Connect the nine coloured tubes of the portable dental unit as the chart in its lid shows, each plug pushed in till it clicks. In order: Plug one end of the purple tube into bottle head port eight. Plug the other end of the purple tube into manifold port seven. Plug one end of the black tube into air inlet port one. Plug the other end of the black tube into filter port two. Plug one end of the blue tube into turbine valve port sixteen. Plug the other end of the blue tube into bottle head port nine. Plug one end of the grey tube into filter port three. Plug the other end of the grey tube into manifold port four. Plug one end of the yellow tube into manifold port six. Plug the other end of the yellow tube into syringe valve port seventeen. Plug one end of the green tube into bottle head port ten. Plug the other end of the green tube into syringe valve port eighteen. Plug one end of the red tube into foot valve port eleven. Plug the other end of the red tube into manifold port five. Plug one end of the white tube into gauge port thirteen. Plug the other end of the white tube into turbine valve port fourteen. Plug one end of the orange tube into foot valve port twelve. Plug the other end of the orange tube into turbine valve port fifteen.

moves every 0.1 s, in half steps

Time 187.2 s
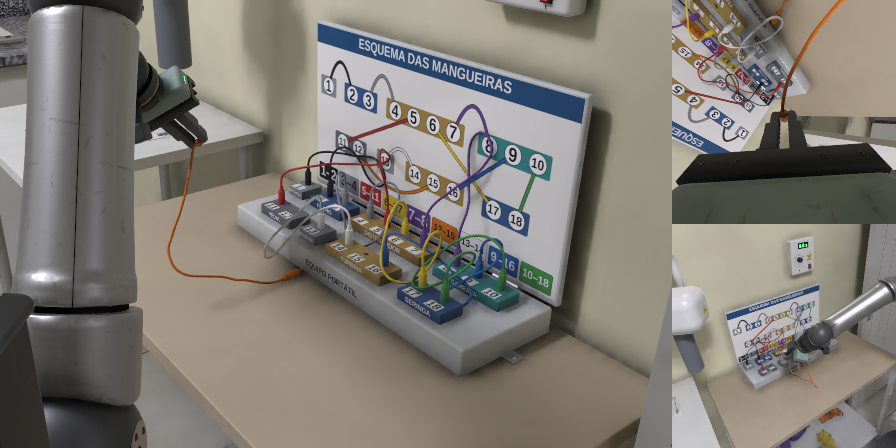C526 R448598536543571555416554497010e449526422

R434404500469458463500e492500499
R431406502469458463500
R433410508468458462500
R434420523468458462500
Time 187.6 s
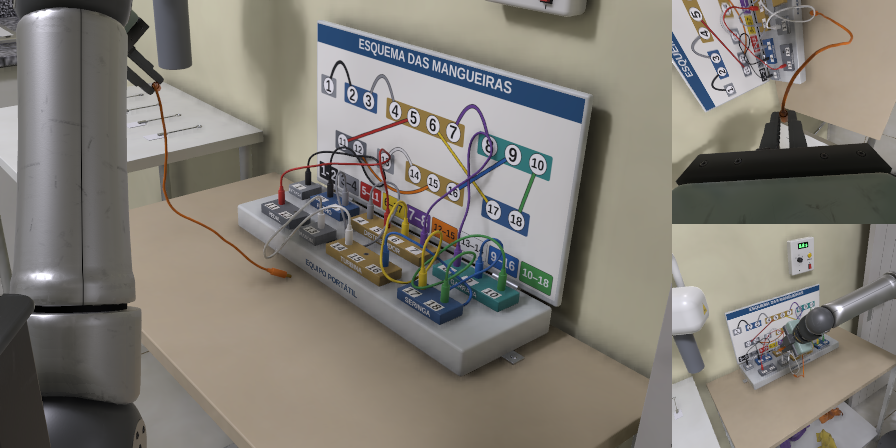C526 R433577537546572552441569458010e445527424

R451438538469460463500
R504490548468460464500
R558542549468458464500
R587568547468458464500
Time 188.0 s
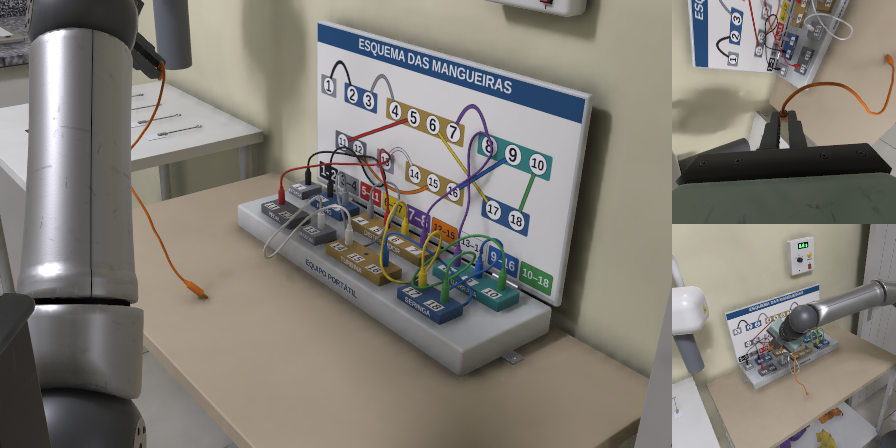C526 R438578547550571549478565427010e443535434

R588572536466458466500
R587574531466458466500
R588574529464458467500
R585576528464458467500e543530530
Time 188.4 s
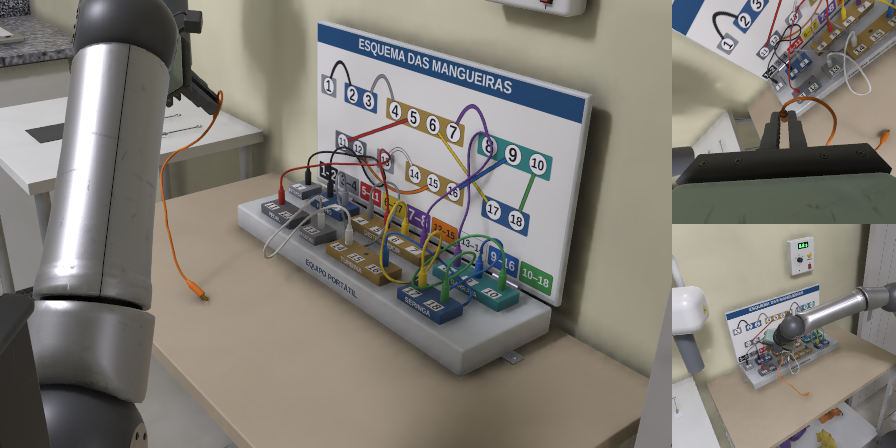C526 R457595554553571546519543412010e451541440

R585578525466460468500
R581580523464460470500
R577580521465460471500
R570576519472468476500
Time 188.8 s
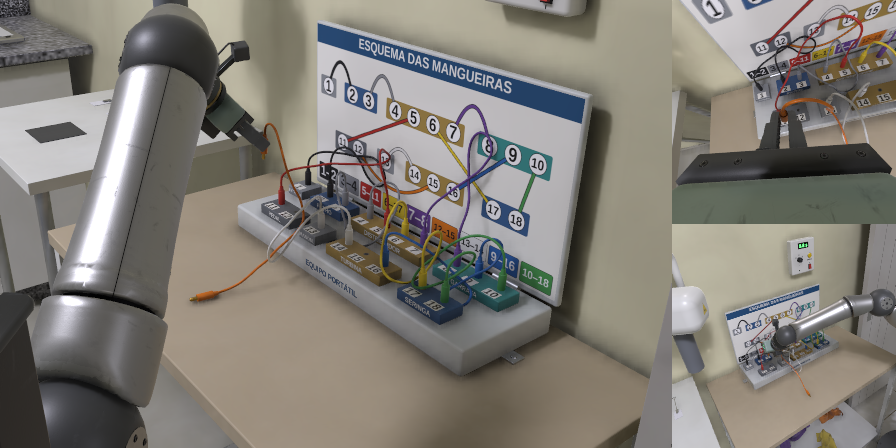C526 R475612559556571543552511415010e460549447

R561572516479478483500
R545566513487486490500
R536560510494494495500
R522548506
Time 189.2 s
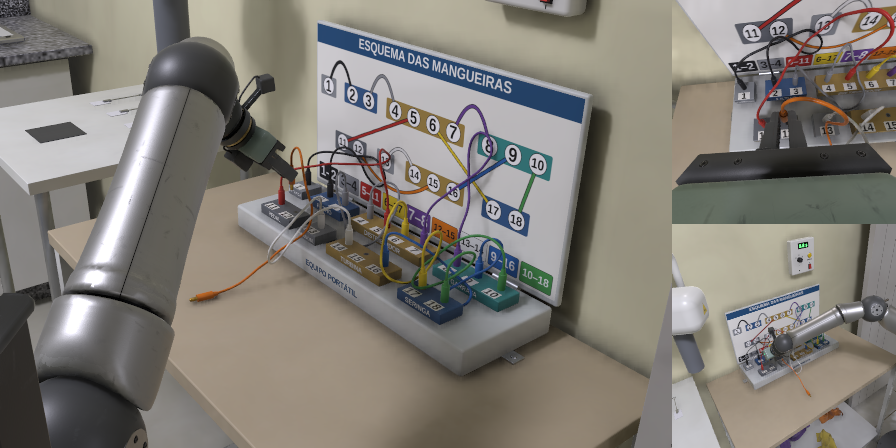C526 R484625562557571542560500420010e464557452

R512540503
R506522501
R500506500500498500500
hold
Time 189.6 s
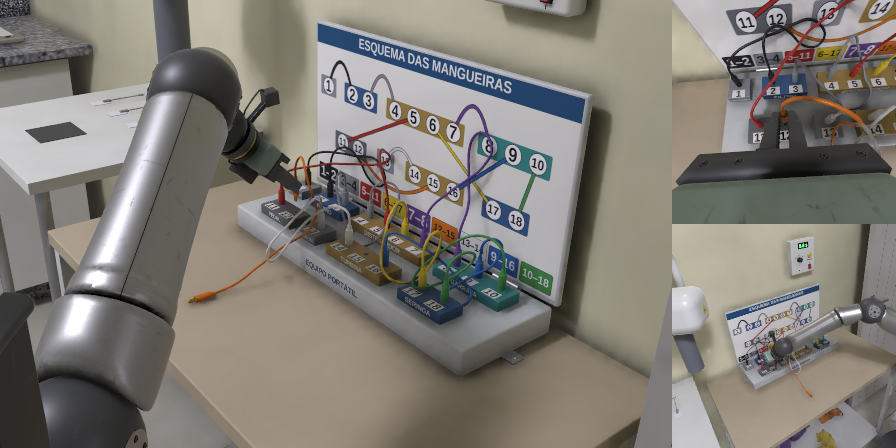C526 R485631562557571543560500420010e465559453

R500500500
hold
hold
hold
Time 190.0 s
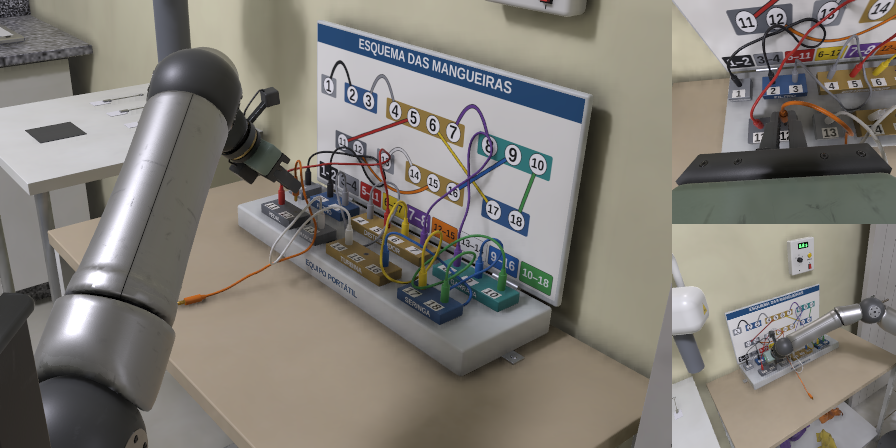C526 R485631562557571543560500420010e465559453

hold
hold
hold
hold
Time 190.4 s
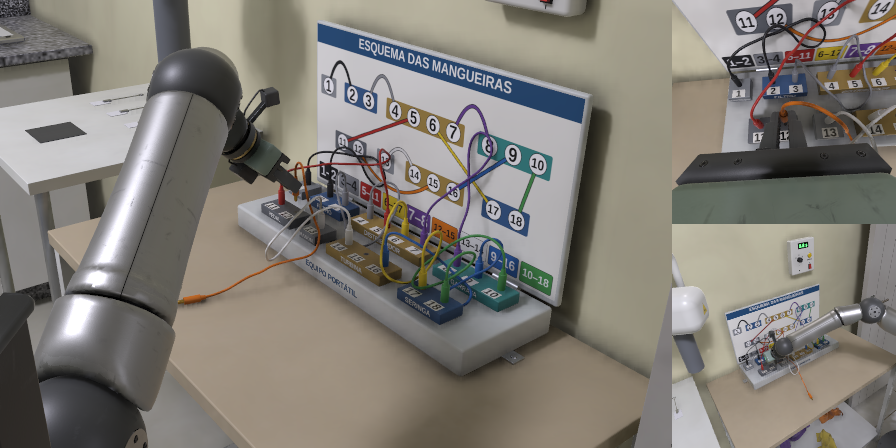C526 R485631562557571543560500420010e465559453

hold
hold
hold
hold
